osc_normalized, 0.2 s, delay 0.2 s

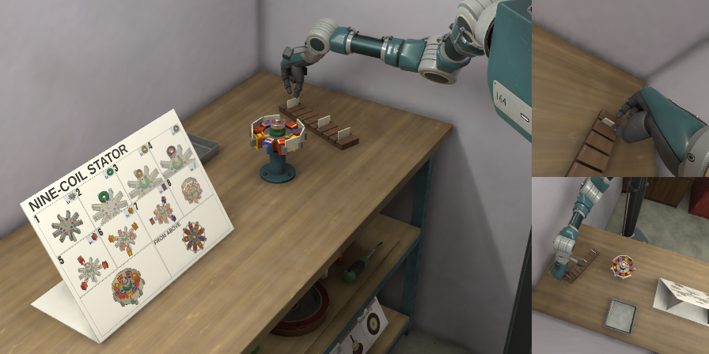R 250 -764 865, -1 0 -100, 33 -94 -1, 4, tips 15 33 125, 16 61 126, 6 44 74, -10 41 65, -22 39 59. Base. Camera 895 1049 1858, -25 -80 -55, -95 30 -1

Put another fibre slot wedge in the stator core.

[0.003, 0.001, -0.048, 0.000, 0.000, 0.000, 1.00, 0.000, 0.013, 0.000, 0.006, -0.019, 0.000, 0.000, 0.000, 0.000, 0.000, 0.000, 0.000, 0.000, 0.000, 0.000, 0.000, 0.000, 0.000]
